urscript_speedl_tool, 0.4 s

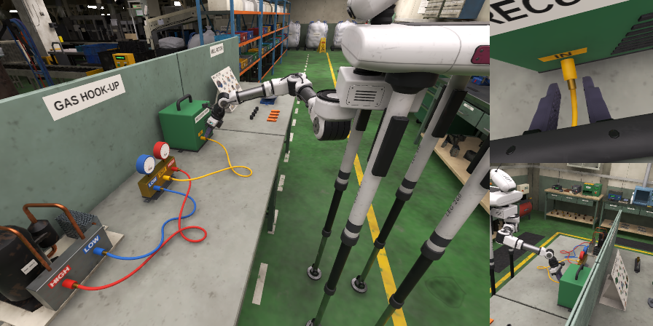R -215 547 1132, -47 87 12, 25 0 97, 30. Base. Camera 637, -1 55 84, 100 2 0

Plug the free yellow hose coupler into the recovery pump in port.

speedl(in_tool([-0.065, 0.000, -0.206, 0.00, 0.03, -0.02]), a=5)
rq_move(186)
set_base([0.000, 0.000, 0.000])
